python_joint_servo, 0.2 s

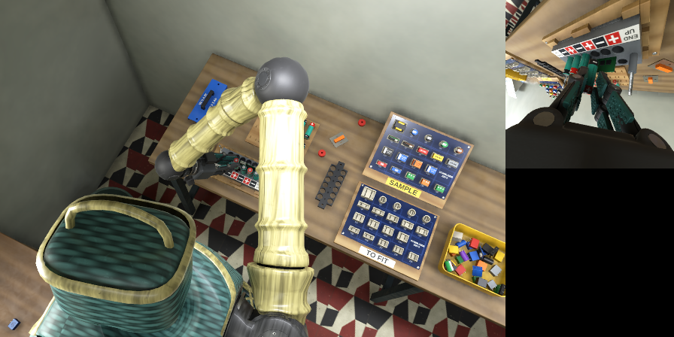R joints 106 -15 44 114 80 88 -4, 532 68 915, 50 -58 -64, 76 66 0, 17. Torso joints 785. Base. Camera 64 -168 2269, 33 11 -94, 34 -94 1
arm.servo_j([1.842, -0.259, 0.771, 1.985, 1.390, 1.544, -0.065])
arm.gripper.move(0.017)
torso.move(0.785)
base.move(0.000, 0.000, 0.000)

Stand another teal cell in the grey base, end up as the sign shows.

arm.servo_j([1.796, -0.269, 0.763, 1.950, 1.386, 1.607, -0.050])
arm.gripper.move(0.000)
